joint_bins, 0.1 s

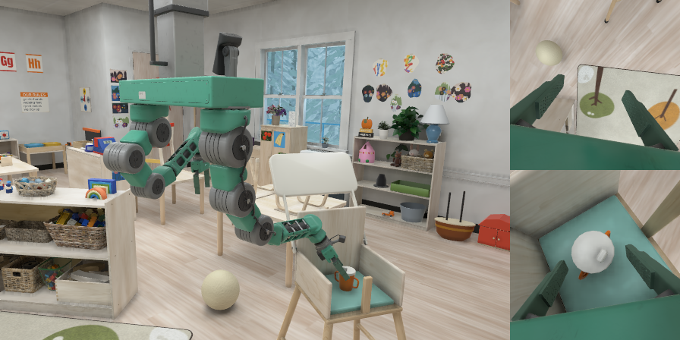R joints -9 10 17 54 128 71 42, 603 -251 655, 45 -40 -80, -66 -75 1, 104. L joints 23 -60 90 90 116 156 -147, 310 357 937, 7 -2 -100, -84 -53 -5, 104. Torso joints 248. Base. Camera -628 -1067 1370, 65 73 -20, 75 -66 2

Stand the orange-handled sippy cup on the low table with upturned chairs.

129 135 121 119 126 118 138 157 128 128 128 128 128 128 128 255 128 128 128 128
